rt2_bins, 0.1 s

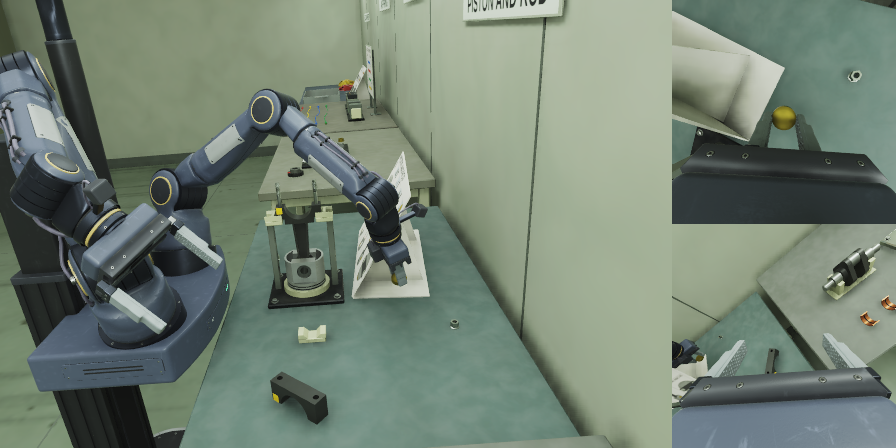R 254 -398 324, 73 -18 -66, -46 -84 -29, 110. L 584 18 99, 20 30 -93, 29 -93 -24, 34. Base. Camera 472 -968 631, -2 93 -37, 100 -1 -8

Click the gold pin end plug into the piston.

0 128 128 128 128 128 128 0 120 128 129 138 132 120 255 128 128 128
